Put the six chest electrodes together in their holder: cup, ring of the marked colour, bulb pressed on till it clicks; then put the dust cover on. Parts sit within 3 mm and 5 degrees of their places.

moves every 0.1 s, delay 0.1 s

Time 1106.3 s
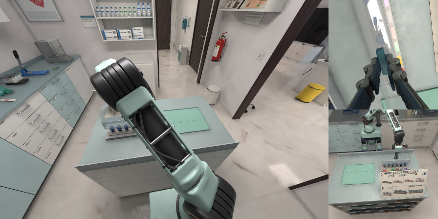C543 R435630377499600502484498599013e477531305

R500529498506500502500
R500527500503500501500
R500522501
R500513502
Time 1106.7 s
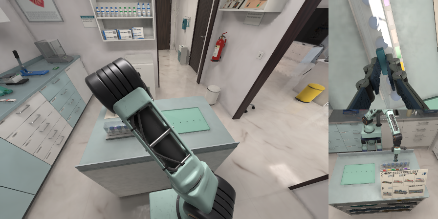C543 R435642376496600508484491598013e476531303

R501506501
R503501498
R506501496
R504502498498500499500
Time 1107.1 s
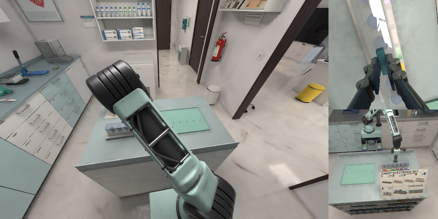C543 R436645376497600509484491598013e475532304

R501503502496500497500
R499504504494500497500
R499504505494500498500
R499503504496500498500
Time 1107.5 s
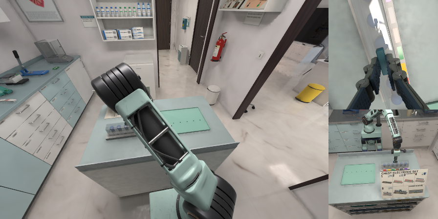C543 R436646377498600502484497599013e475535307

R498503502
R499502501500500498500
R499502500
hold
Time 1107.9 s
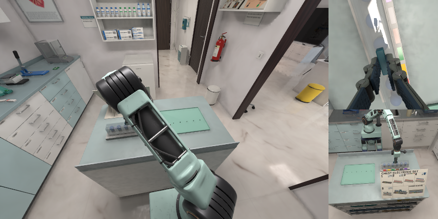C543 R435646378499600499483500599013e475538311

hold
R500500500500500500500
hold
hold
hold
R500499500
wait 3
R500500500500500500523
hold
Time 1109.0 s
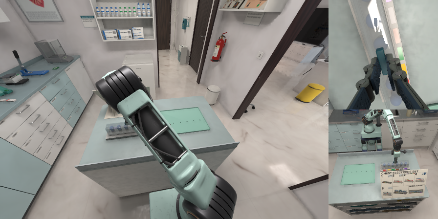C543 R435646378499600500484500599013e475538310

hold
hold
hold
hold
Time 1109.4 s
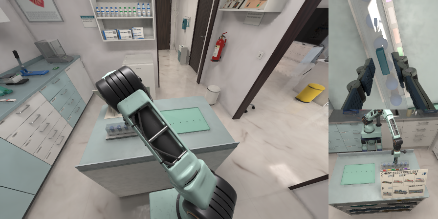C543 R435646378499600500484500599036e475538310

R500498500
R500490500500500499500
R500479500
R502466497500500499500
R506458493500500499534
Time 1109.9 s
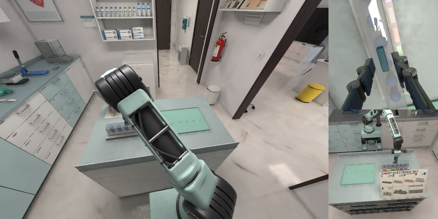C543 R435641378500600500484500599036e476536309

R511457486
R515462481
R513472483
R509482488
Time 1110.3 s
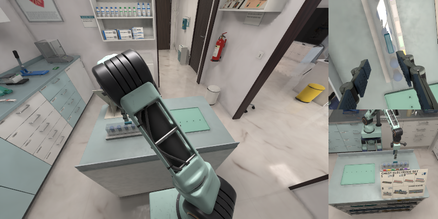C543 R440624373500600500484500599061e482525302

R505493494
hold
hold
hold
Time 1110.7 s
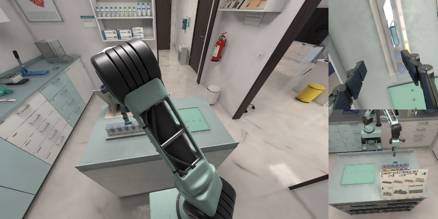C543 R442619369500600500484500599070e485521299

hold
hold
hold
hold
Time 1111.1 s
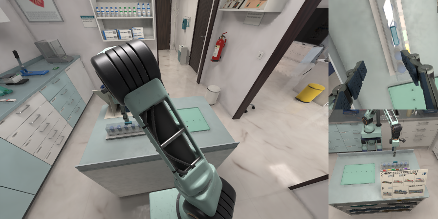C543 R442619370500600500484500599070e485522299

hold
hold
hold
hold
